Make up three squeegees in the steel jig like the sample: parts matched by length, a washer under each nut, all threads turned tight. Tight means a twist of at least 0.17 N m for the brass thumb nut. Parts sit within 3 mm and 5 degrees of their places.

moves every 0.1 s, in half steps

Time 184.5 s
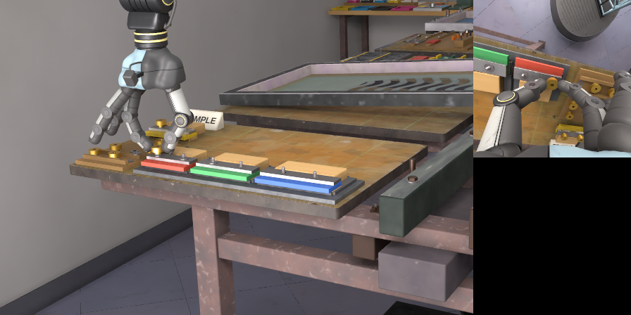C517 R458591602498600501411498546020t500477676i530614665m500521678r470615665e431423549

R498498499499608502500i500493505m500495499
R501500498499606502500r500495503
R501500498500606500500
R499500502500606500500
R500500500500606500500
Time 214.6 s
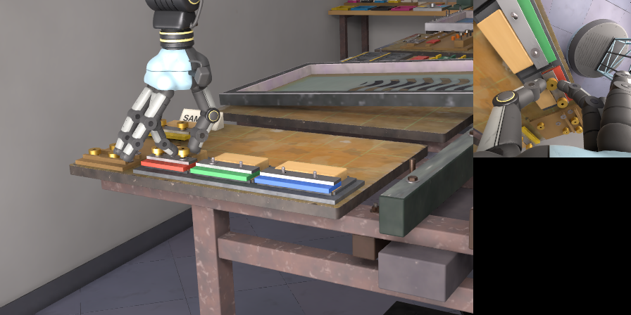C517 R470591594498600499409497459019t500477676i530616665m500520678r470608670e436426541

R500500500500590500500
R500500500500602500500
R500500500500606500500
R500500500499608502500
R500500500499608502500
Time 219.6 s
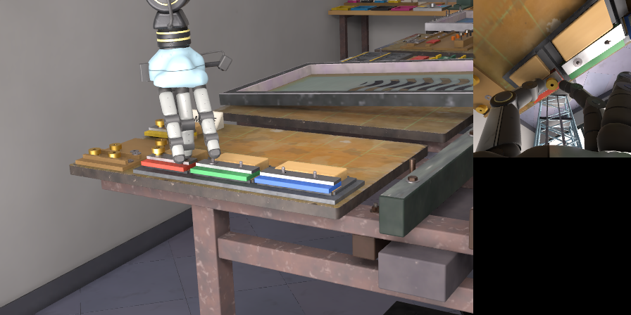C517 R470590594501600497536497407027t500473676i530621661m500524678r470620661e408423596

R498500499500394500500i500504496r500506495
R501500498500396500500i500504496
R500498500500398500500i500505496r500502498
R500498500502398501500
R498500499502398501500i500505496
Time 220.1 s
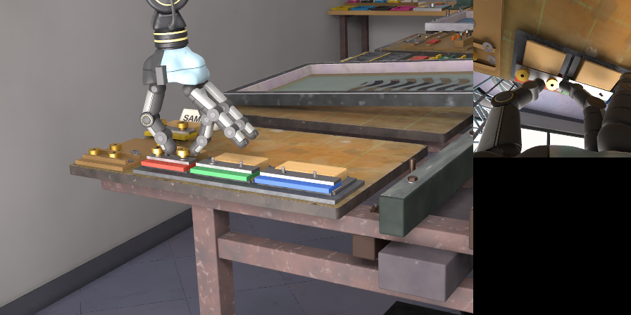C517 R470590594503600499597497478026t500474676i530624658m500524678r470624657e413420583

R501500498500398500500i500502498
R500500500500398500500e517498464
R500500500500398500500i500501499
R501500498500400500500
R499500497500400500500
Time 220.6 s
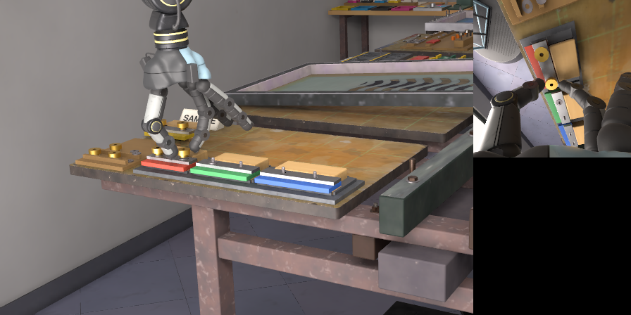C517 R470590594503600502574497567026t500474676i530623659m500524678r470624657e418419573

R498500499500398500500
R500500500500398500500
R501500498500398500500
R501500498501396503500
R500500500499394502500
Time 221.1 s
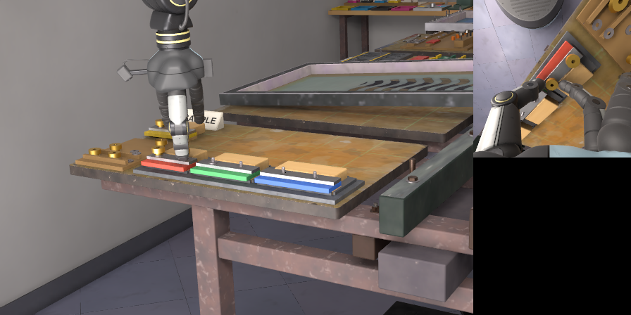C517 R470590594500600502487498599026t500474676i530623658m500524678r470624657e424420561

R502500501500394500500
R500500500503394499500
R500500500502394501500e521508463
R501500498500394500500
R499500502500394500500
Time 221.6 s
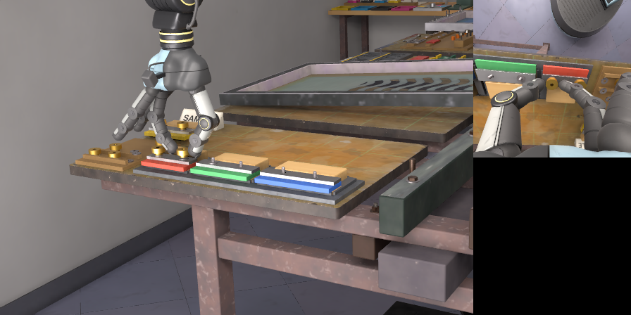C517 R470590594498600501409498542026t500474676i530623658m500524678r470624657e429422551

R500500500500394500500
R501500498500394500500
R500500500501394498500
R499500502501404498500
R500500500500424500500
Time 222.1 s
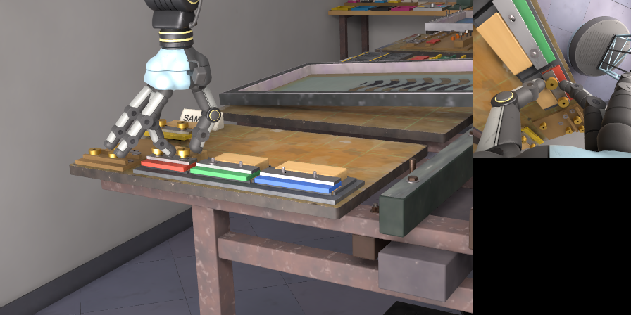C517 R470590594498600499413498452026t500474676i530623658m500524678r470624657e435426541

R500500500500452500500
hold
hold
hold
R500500500500500500500
hold
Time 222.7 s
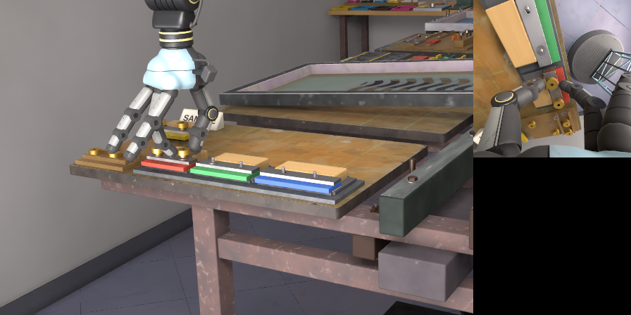C517 R470590594499600498420498439026t500474676i530623658m500524678r470624657e437427539

hold
R500500500502506501500t500504500m500496500
R500500500501514503500t500506500m500494500
R500500500499528502500
R500502500500544500500t500503498i500500499m500496498r500498502
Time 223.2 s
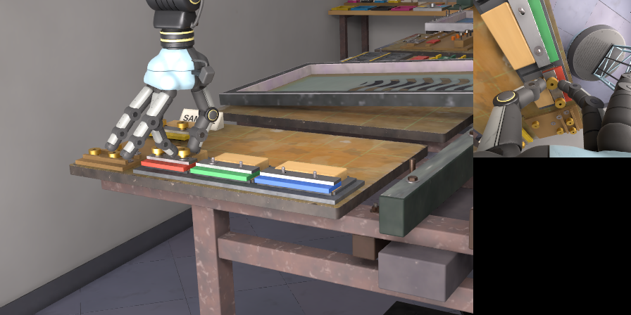C517 R470591594497600499414497448021t500477677i530623658m500521679r470624657e436427539

R500500500500570500500t500503498i500497502m500496497r500494505
R500500500500594500500t500505498i500496504m500493497r500493506
R500500500499606502500i500497502m500494499r500492506
R500498500499608502500r500492506
R500500500499606502500i500498501r500492506
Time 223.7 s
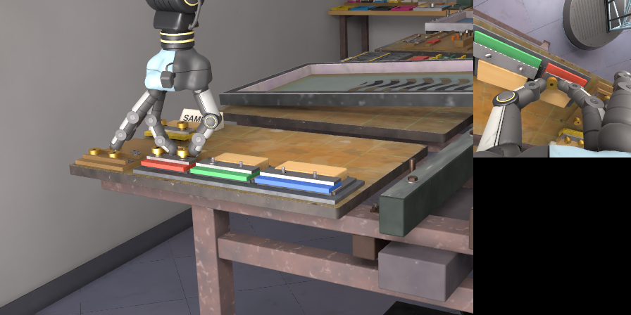C517 R470591594497600501405497530019t500477676i530616664m500520678r470615664e432423548

R498500499498606499500i500494504m500494498r500494505
R498500499498606499500i500493505r500495503
R498500499500608500500
R500500500499606502500
R500500500499606502500
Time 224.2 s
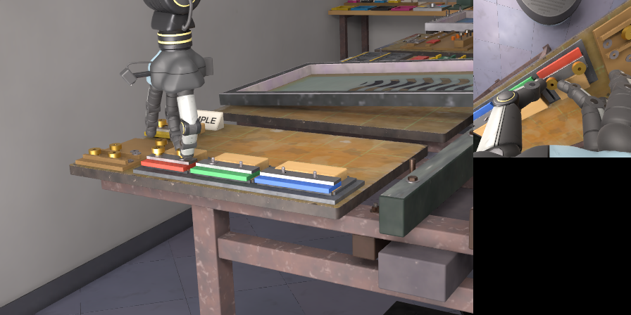C517 R470591594499600503473497596019t500477676i530609669m500520678r470608669e426421558

R500500500500606500500
R498500499500604500500
R500500500500602500500
R500500500499602502500
R499500502499602502500
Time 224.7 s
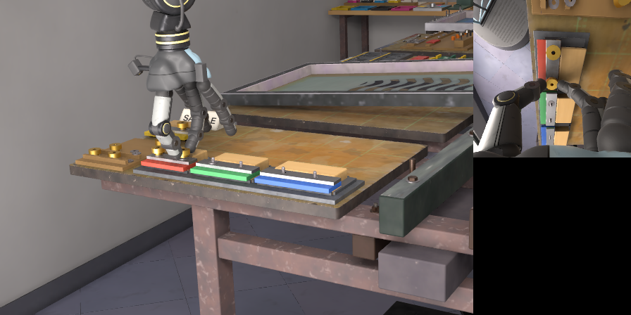C517 R470591594501600503565497576019t500477676i530609669m500520678r470608669e420420568

R499500502498602499500e474500552
R499500502498602499500
R499500502500604500500
R500500500500602500500
R498500499500602500500
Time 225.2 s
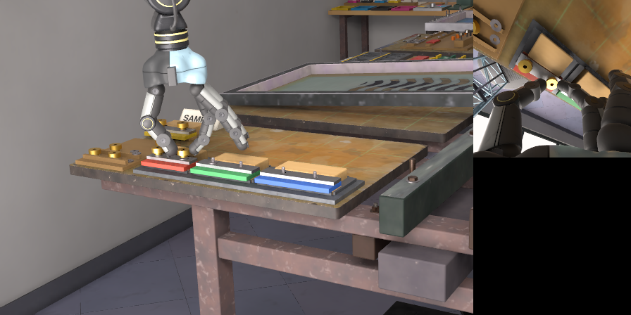C517 R470591594503600500600497491019t500477676i530609669m500520678r470608669e415420580

R500500500500602500500
R500500500499602502500
R500500500499602502500
R500500500498604499500
R500500500498606499500
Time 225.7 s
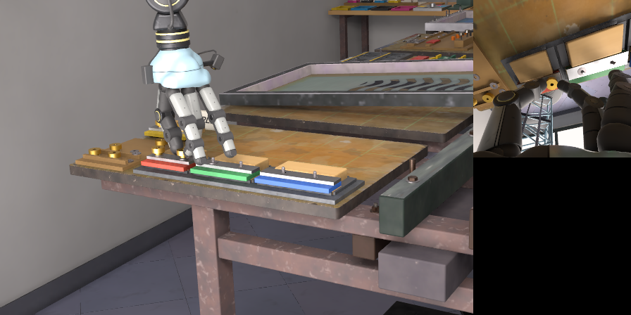C517 R470591594501600498549498413019t500478676i530609669m500520678r470608669e410422592

R502500501500606500500
R503500499500606500500e479520556
R501500498500606500500
R498500499500606500500
R500500500500606500500
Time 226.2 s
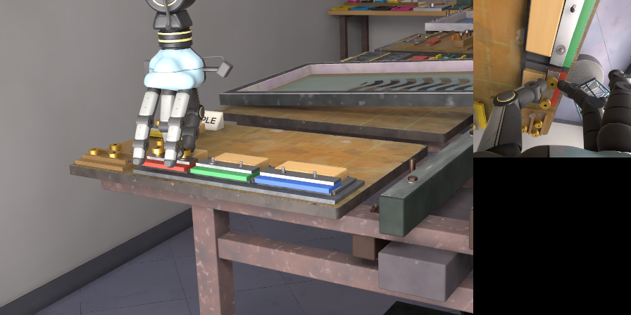C517 R470591594499600498453498412019t500477676i530609669m500520678r470608669e404427606

R500500500499604502500
R500500500499590502500
R500500500500570500500
R501500498500544500500
R501500498498518499500
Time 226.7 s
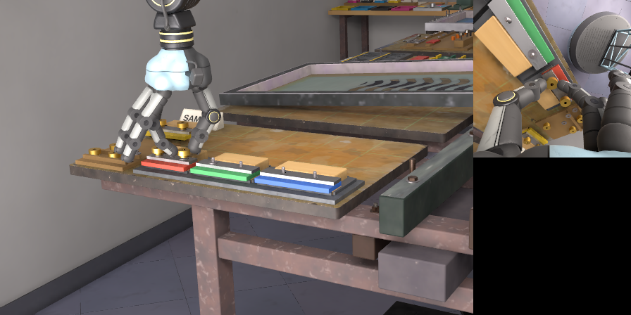C517 R470591594497600500406497466019t500478676i530609669m500520678r470608669e401433616

hold
hold
R500498500500494500500t500503500i500499500m500495499
R500498500500486500500t500501500i500499500m500499500
R500498500500472500500t500499500i500501500m500501500
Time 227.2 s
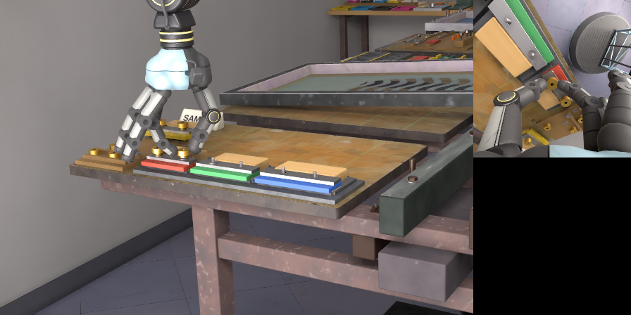C517 R470590594498600499407497463020t500477676i530608669m500521679r470608669e401432616

R500500500500456500500i500501500
R501500498500432500500t500499500m500501500
R498500499500410500500t500499500
R501500498500398500500t500497500m500502500
R500500500500394500500t500497499m500502499
